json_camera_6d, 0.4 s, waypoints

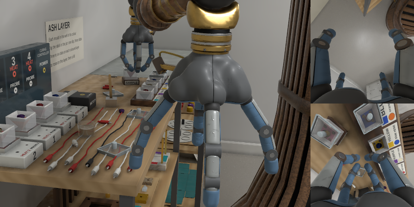R -77 -152 1612, -2 96 28, 14 28 -95, 26, tips 0 -23 179, 23 0 179, 0 23 179, -22 0 179. L 78 95 619, -3 96 27, 3 -27 96, 195, tips 0 110 179, 110 0 179, 0 -110 179, -110 0 179. Camera 399, 3 -96 -27
{"right": {"position": [-0.077, -0.152, 1.612], "rotation": [0.990, -0.016, 0.143, 0.142, 0.278, -0.950], "gripper": 0.026, "thumb": [0.000, -0.023, 0.179], "index": [0.023, 0.000, 0.179], "middle": [0.000, 0.023, 0.179], "ring": [-0.022, 0.000, 0.179]}, "left": {"position": [0.078, 0.095, 0.619], "rotation": [-0.999, -0.031, 0.017, 0.025, -0.272, 0.962], "gripper": 0.195, "thumb": [0.000, 0.110, 0.179], "index": [0.110, 0.000, 0.179], "middle": [0.000, -0.110, 0.179], "ring": [-0.110, 0.000, 0.179]}}

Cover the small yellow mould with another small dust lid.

{"right": {"position": [-0.170, -0.090, 1.534], "rotation": [0.865, -0.110, 0.490, 0.502, 0.252, -0.828], "gripper": 0.026, "thumb": [0.000, -0.023, 0.179], "index": [0.023, 0.000, 0.179], "middle": [0.000, 0.023, 0.179], "ring": [-0.022, 0.000, 0.179]}, "left": {"position": [0.078, 0.096, 0.618], "rotation": [-0.999, -0.033, 0.016, 0.024, -0.272, 0.962], "gripper": 0.195, "thumb": [0.000, 0.110, 0.179], "index": [0.110, 0.000, 0.179], "middle": [0.000, -0.110, 0.179], "ring": [-0.110, 0.000, 0.179]}}
